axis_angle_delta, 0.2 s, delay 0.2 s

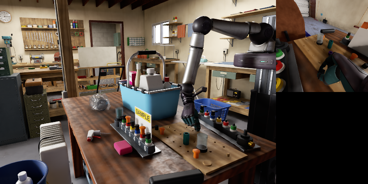R 483 -18 25, -22 40 -89, 88 48 0, 4, tips 15 34 124, 15 61 125, 7 45 63, -10 41 56, -22 41 51. Base. Camera 1165 652 435, -44 -87 -22, -89 45 -3

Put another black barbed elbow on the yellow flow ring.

position: 0.0 0.0 2.2; rotation: -0.91 -0.13 -0.40 0.1; gripper: 0.0; thumb: 0.1 1.2 -0.3; index: 0.2 -1.1 -0.3; middle: 0.0 0.0 0.0; ring: 0.0 0.2 -0.1; little: 0.0 0.1 0.0
base: 0.0 0.0 0.0
